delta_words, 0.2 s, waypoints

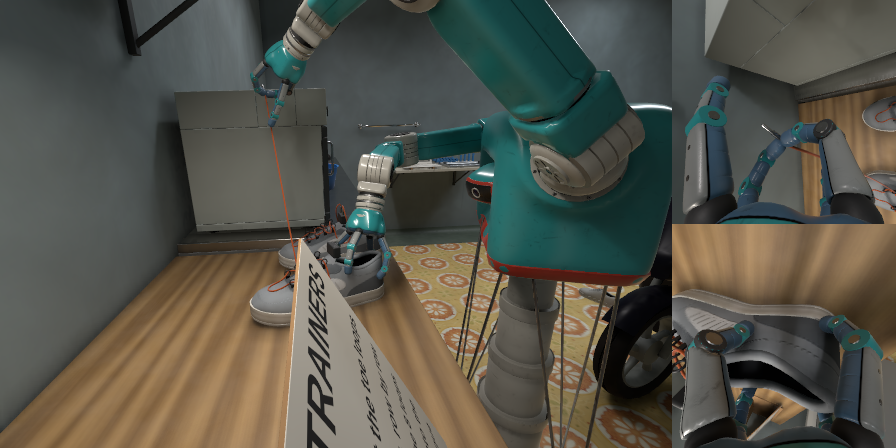R 39 302 628, -21 91 -36, 90 3 -44, 83, tips 0 -50 123, 56 0 123, 0 47 123, -56 0 123. L -156 -56 774, -63 61 47, 73 27 62, 0, tips 0 5 111, 76 0 122, 0 -7 112, -78 0 121. Base. Camera 364, -1 30 95, 100 3 0

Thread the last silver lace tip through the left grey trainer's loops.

R down 1 tipaway 0 close 15t501529494i451502487m510454484r536502496 L left 3 up 24 away 7 tipaway 1 ccw 1 tipleft 2t500483483i500500500m500526473r501500501 B500500500
